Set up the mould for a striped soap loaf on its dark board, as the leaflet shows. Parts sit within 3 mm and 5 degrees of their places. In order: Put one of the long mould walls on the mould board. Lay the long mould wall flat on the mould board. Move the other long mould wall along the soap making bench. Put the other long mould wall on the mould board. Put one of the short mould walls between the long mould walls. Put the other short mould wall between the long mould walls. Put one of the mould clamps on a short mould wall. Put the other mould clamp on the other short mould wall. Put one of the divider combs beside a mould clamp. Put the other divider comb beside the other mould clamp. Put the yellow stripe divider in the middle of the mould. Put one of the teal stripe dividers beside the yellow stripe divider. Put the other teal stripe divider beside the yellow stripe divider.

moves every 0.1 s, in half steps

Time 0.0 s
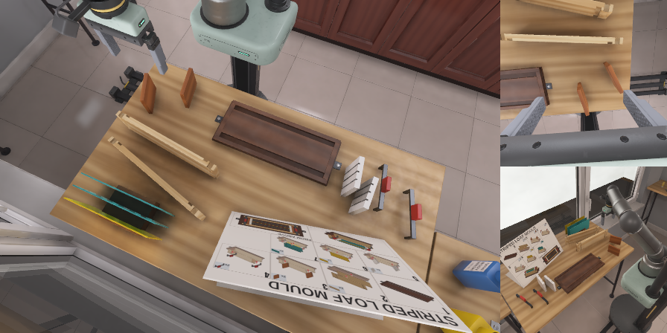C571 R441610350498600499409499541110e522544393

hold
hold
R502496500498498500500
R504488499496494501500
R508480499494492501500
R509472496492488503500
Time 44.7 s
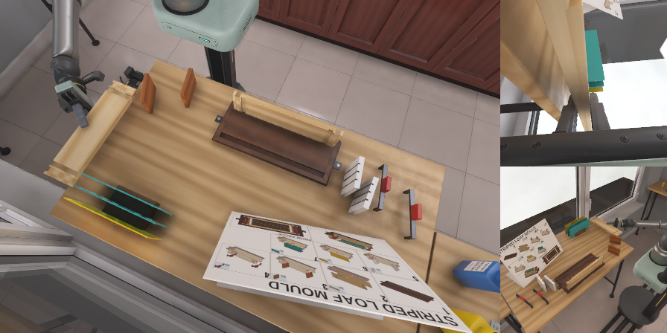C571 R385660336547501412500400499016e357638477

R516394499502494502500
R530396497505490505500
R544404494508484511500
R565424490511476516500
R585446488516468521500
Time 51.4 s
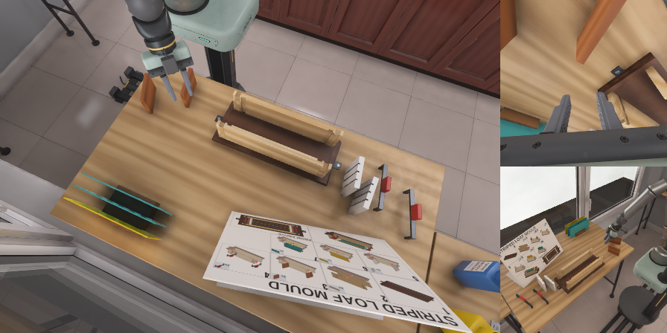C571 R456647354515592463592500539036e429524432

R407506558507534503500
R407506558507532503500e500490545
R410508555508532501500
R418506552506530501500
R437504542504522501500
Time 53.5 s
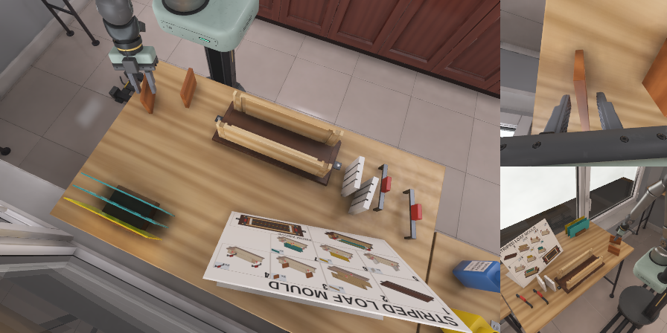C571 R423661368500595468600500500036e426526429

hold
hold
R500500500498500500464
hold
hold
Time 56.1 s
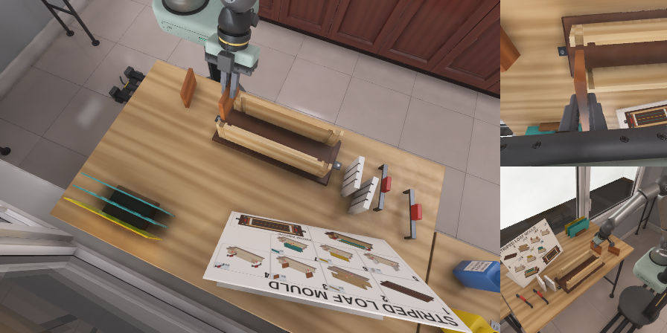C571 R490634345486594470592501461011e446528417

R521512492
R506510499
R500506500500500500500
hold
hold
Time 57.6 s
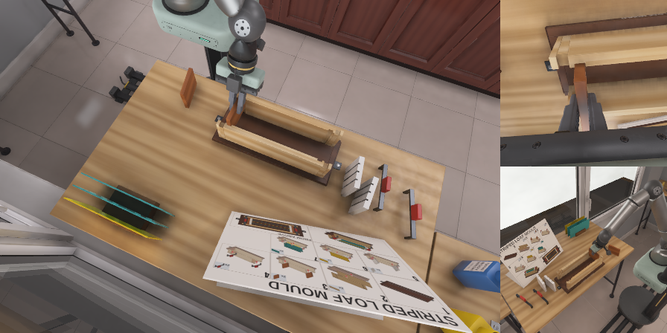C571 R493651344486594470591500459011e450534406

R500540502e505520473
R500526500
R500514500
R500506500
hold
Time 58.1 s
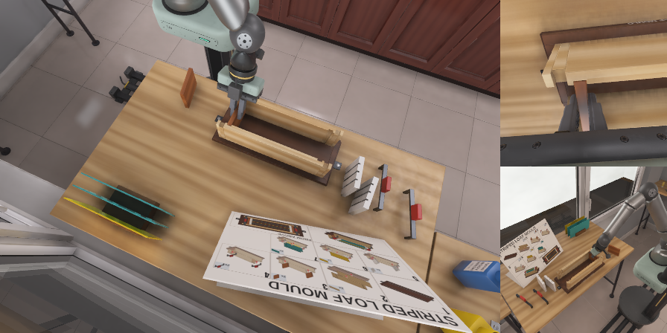C571 R493657344487594470591500459011e451537402

hold
R500504500500500500513
hold
hold
hold
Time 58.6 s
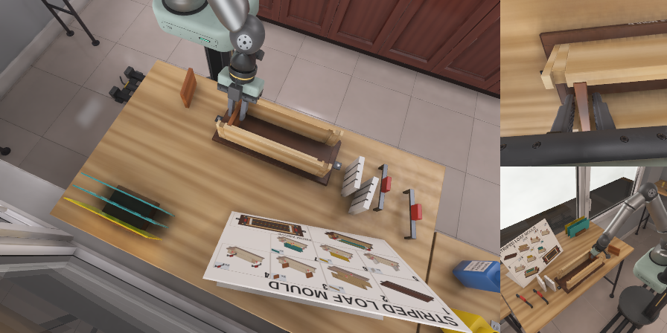C571 R493658345487594470591500459024e451538402

hold
hold
hold
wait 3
R500484500
R500468500
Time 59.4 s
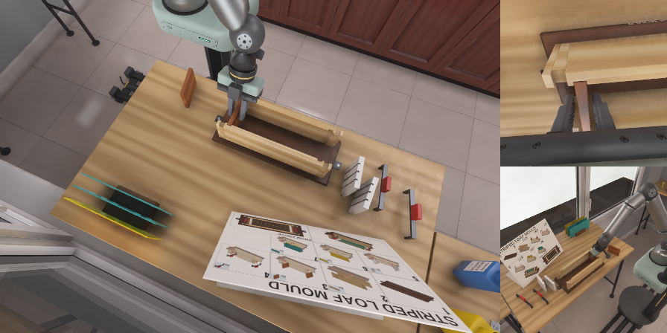C571 R493657345486594470591500459024e451537403

R500454500
R500446500
R500452500
R500466500
R500480500
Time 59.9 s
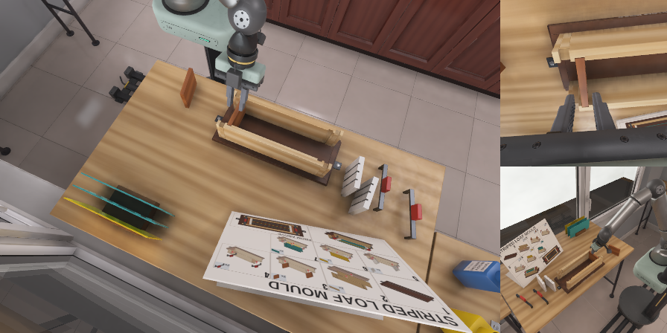C571 R493644344486594470591500459024e449532410

R500486500
hold
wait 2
R500500500
B500501500
B500506500
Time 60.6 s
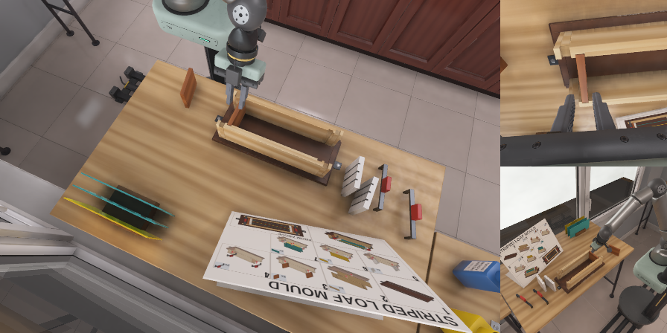C571 R493643344487594470591500459024e449531411

B500514500
B500524500
B500534500
B500543500
B500550500
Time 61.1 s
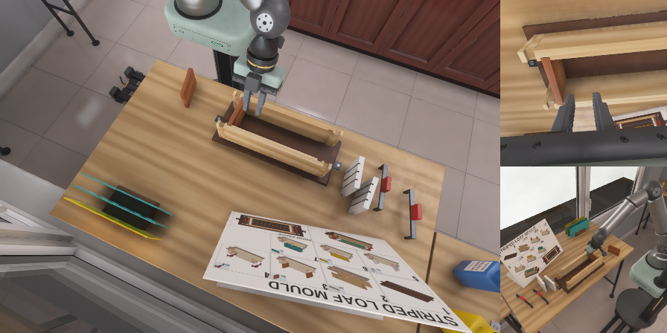C571 R506642338487594470591500459024e462531405

B500556500
B500561500
B500565500
B500567500
B500567500
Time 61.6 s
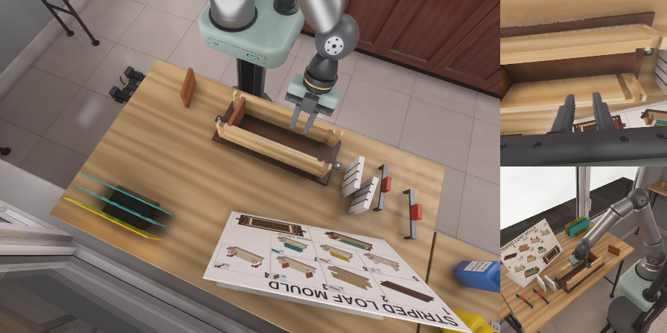C571 R534642326487594470591500459024e493531391

B500566500
B499563499
B499559499
B500554500
B500548500
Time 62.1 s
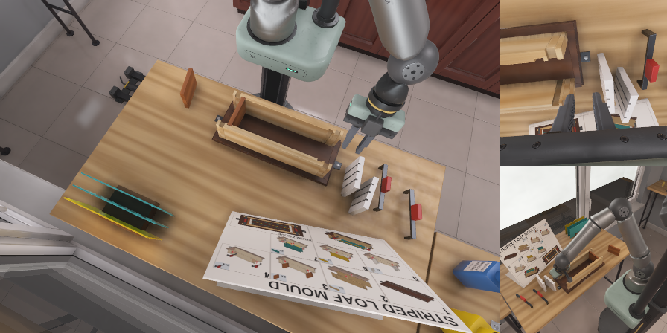C571 R568643311486594470591500459024e524531377

B500540500
B500531500
B500522500
B500512500
hold
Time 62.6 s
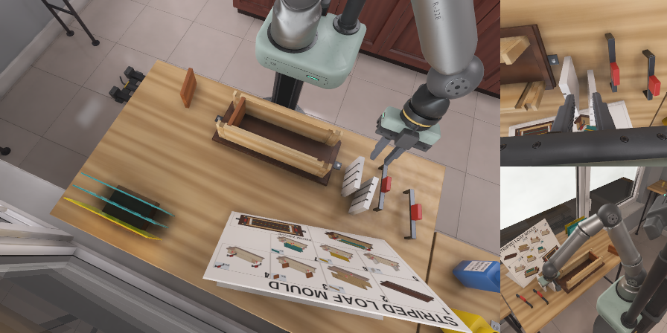C571 R583643304486594470591500459024e538531371

hold
hold
hold
hold
R478500504
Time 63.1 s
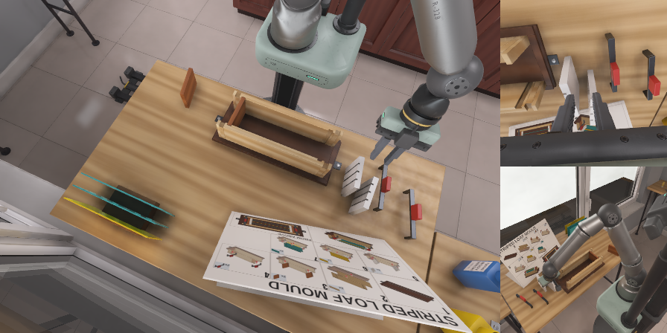C571 R582643305486594470591500459024e538531371

R455500508498498500500
R429500513496496501500
R410500519496496501512
R398502523496496501500
R397502525496494501500
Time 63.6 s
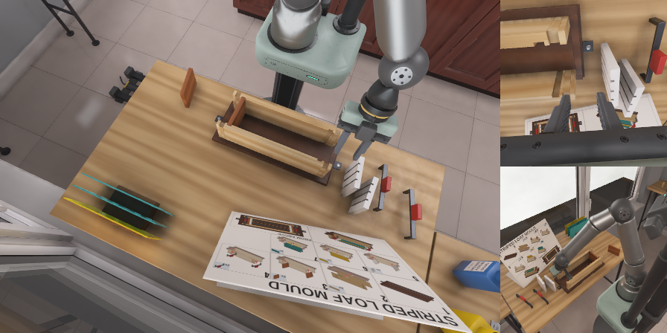C571 R559643309487593466593499462036e533526382

R397500527
R396500529498496502500
R398502533496494503500
R399502535
R399500539498496500500
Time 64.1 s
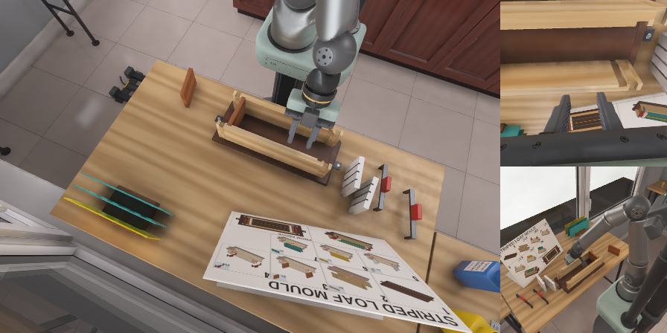C571 R530643317488592463594499466036e529521396

R402500540498494500500
R403500546
R405502550498496502500
R416500550498494502500
R424500549
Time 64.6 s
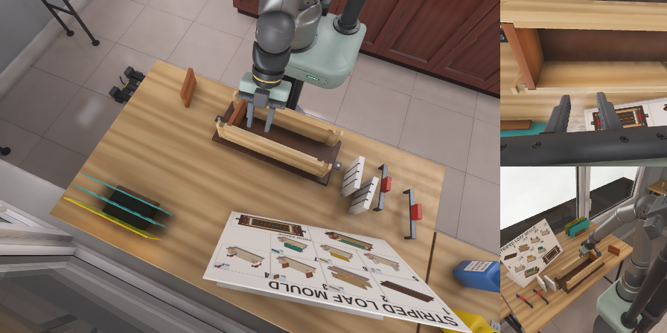C571 R508643328489591461596499471036e526520407

R426500550500496500500e489498527
R430500551500496500500e493498526
R433500555500496502500e491500526
R432502563e493500528
R432502572502496500500e493500530
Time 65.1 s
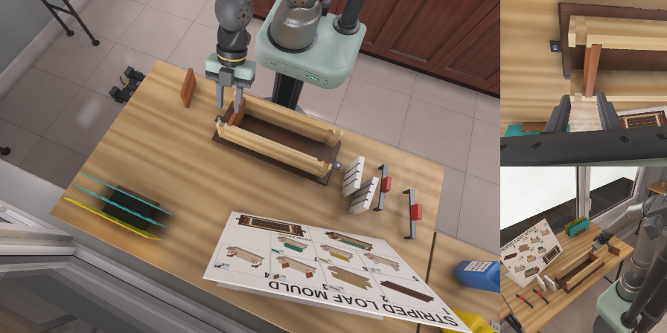C571 R486644344490591461596499473036e522520414

R431500580502496500500e488502535
R430500582502496502500e483502538
R430502584502496502500e479504540
R430502584502496500500
R432506582502496500500
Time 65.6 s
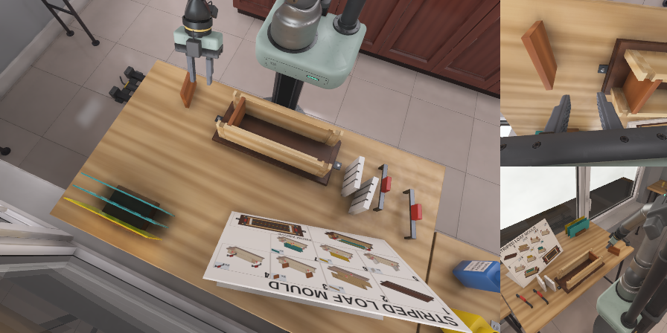C571 R467644366492592461597499478036e517521425

R437508577502496502500
R448514562
R462520546
R478520526502500500500
R492514510
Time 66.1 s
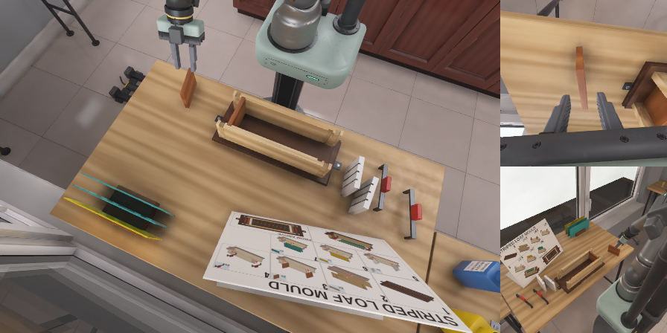C571 R456649378493592462598499479036e507525435

R498508500
R500504500
hold
hold
R499512494
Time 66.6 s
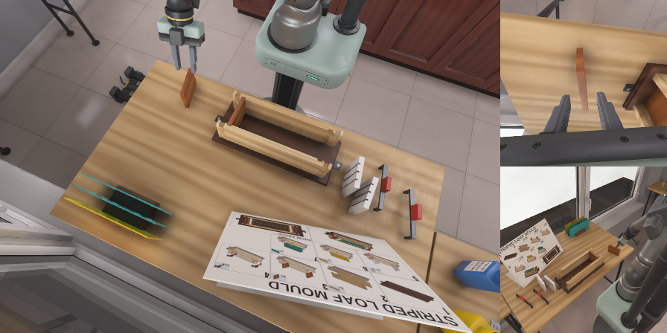C571 R456650378492592462598500479036e506525435

R496526489
R495538483500498500500
R495542483
R497536484
R498528488
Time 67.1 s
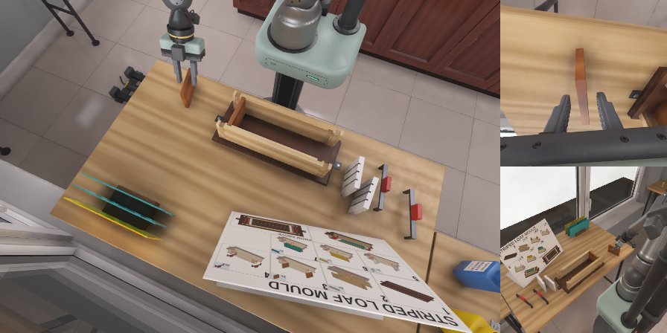C571 R455659374493592462598500480036e494530434

R499518492500500502500
R499510496
R500504498
hold
R500500500
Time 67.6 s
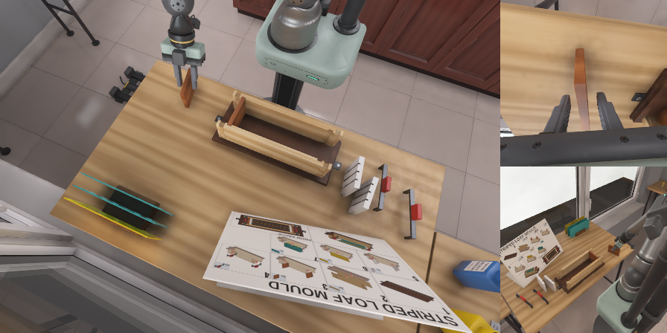C571 R454661373492592462598500480036e491531433

R500500500500500500464
R500500500
hold
hold
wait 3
Re503496485
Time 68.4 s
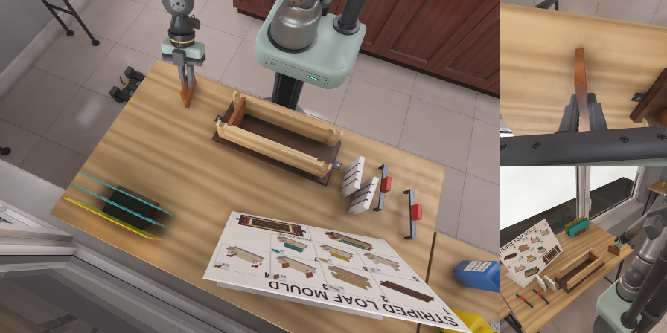C571 R454661373492592462598500480011e491531433

hold
Re508494476
hold
Re507492474
Re507492470
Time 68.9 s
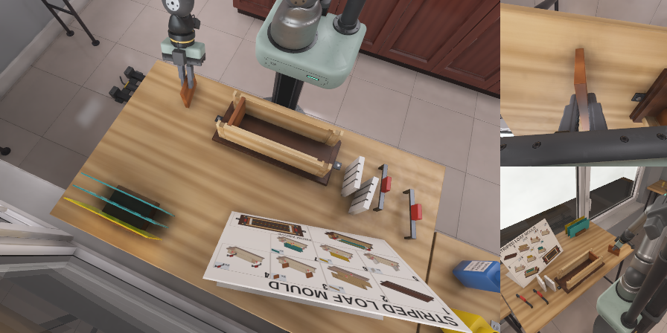C571 R454661373492592462598500480011e493530427

Re509494472
Re509494474
Re509494472
Re509494470
Re509496470
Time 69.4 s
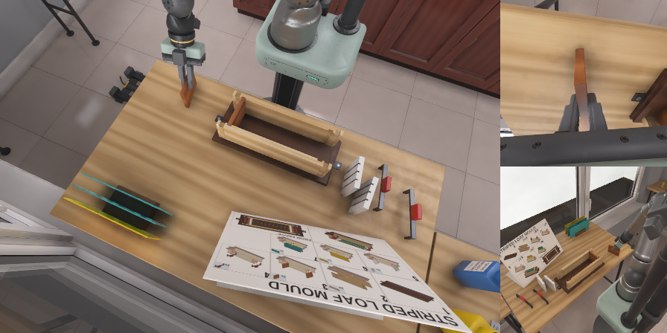C571 R454661373492592462598500480011e496528419

Re508496468
R500496500e513494469
R500480500e529488478
R502456500
R505430495
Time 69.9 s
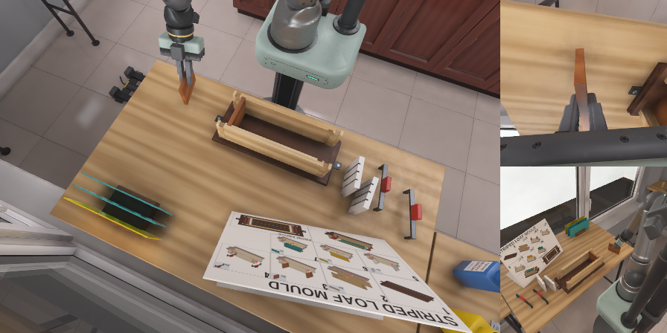C571 R454657373492592462598501480011e503525413

R510412488
R523410471500502500500
R538420454500504500500
R553444435500504498500
R564466425500504498500
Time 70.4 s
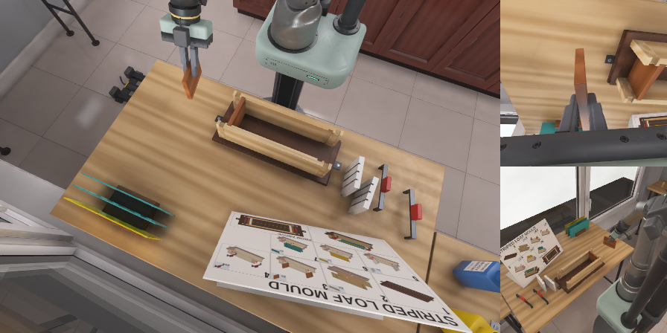C571 R465635361491592463597500477011e527519415

R567484421500506500500
R571494420500506500500
R573498423500506498500
R576498425498506498500
R580498428498506500500
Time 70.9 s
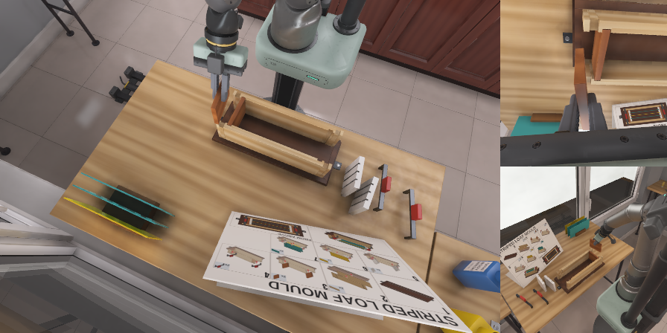C571 R486633341489592463596500472011e535518414

R583498434500506500500
R586498439500506498500
R591498445498506498500
R595498452498506500500
R598496458500508500500
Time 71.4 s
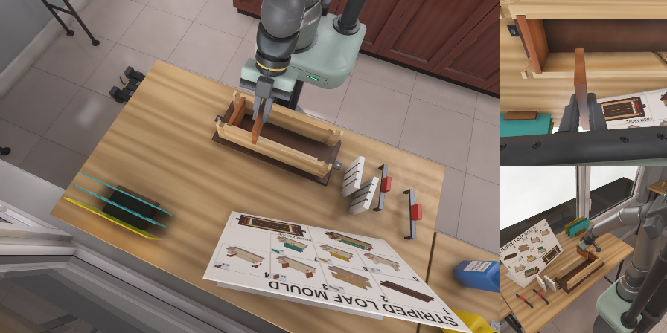C571 R511633326487592464594501467011e538519413

R601498465500508498500
R603498473500506498500
R604498477500506498500
R602500477500506498500
R598504480500506498500
